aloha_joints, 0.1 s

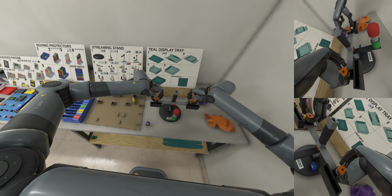R joints 19 62 -30 111 56 -55 11, 580 -262 179, 0 -1 -100, 88 48 0, 30, tips 16 24 123, 26 70 124, 6 70 124, -13 41 61. L joints 64 46 -75 101 67 -44 12, 574 -13 179, -1 1 -100, -50 87 1, 31, tips 17 -23 124, 26 -71 125, 6 -70 125, -13 -41 60. Torso joints 757. Head 6 50. Camera 127 7 707, 64 7 -77, 10 -99 0
[1.109, 0.803, -1.315, 1.771, 1.170, -0.764, 0.206, 0.32, 0.017, -0.023, 0.124, 0.026, -0.071, 0.125, 0.006, -0.070, 0.125, -0.013, -0.041, 0.060, 0.340, 1.081, -0.519, 1.935, 0.974, -0.959, 0.192, 0.31, 0.016, 0.024, 0.123, 0.026, 0.070, 0.124, 0.006, 0.070, 0.124, -0.013, 0.041, 0.061, 0.757, 0.102, 0.873]

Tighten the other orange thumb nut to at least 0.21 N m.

[1.011, 0.760, -1.285, 1.832, 0.738, -0.928, 0.789, 0.33, 0.017, -0.022, 0.124, 0.026, -0.071, 0.124, 0.006, -0.070, 0.125, -0.013, -0.041, 0.065, 0.443, 1.107, -0.530, 1.806, 1.390, -0.988, -0.383, 0.31, 0.016, 0.023, 0.123, 0.026, 0.070, 0.124, 0.006, 0.070, 0.124, -0.013, 0.041, 0.065, 0.757, 0.102, 0.873]
